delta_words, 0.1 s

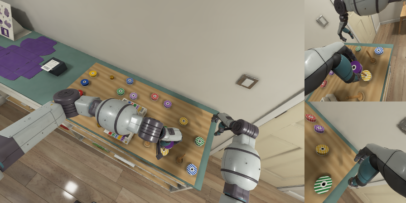R 498 821 397, 0 100 0, 11 0 99, 73, tips 22 11 154, 30 104 154, 5 105 155. L 165 749 253, 0 100 0, -93 0 -37, 51, tips 22 -23 153, 30 -94 155, 5 -96 155. Base. Camera 944, 9 82 57, 99 -10 0

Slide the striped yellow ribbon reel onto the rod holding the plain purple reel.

R right 0 tipaway 0 open 1t500500500i500500500m500500500 L down 9 close 15t501492499i500506499m500503500 B500500500
